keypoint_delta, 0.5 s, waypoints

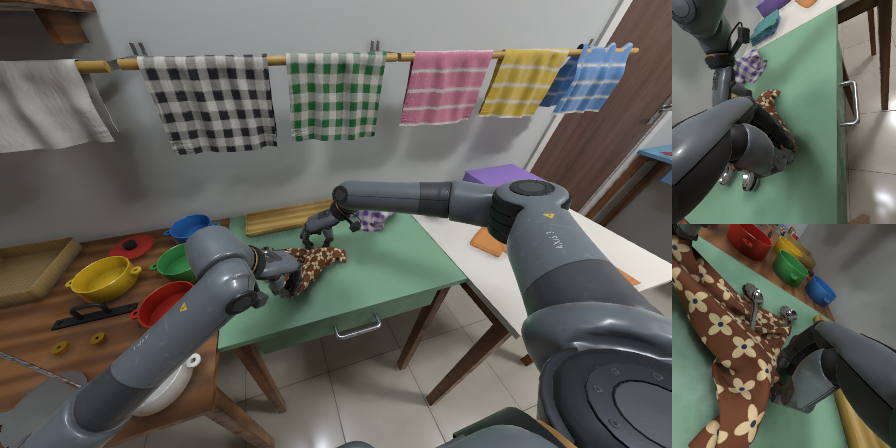R -59 518 508, -8 100 -1, -100 -8 5, 25, tips 17 26 124, 25 68 124, 6 68 124, -13 40 67. L -114 460 303, -3 100 -4, -62 -5 -78, 0, tips 17 -44 122, 24 -57 124, 6 -55 123, -14 -43 57. Base. Head -17 40. Camera 1317, 0 64 77, 100 0 0

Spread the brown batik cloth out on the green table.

R502504498504499501495499502t500500500i500500500m500500500r500500500 L500500500t503480491i499512495m500510495r500501501 B500500500
